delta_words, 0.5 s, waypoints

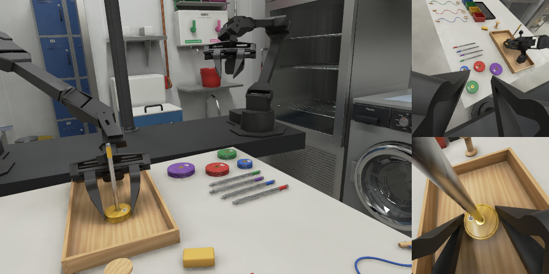R -177 276 466, 23 71 -67, -94 -2 -34, 47. L 56 68 800, -15 67 -73, -98 -2 18, 33. Camera 294, -1 29 96, 100 5 0

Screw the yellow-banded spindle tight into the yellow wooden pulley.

R down 1 tipaway 0 open 18 L right 0 tipaway 0 close 1
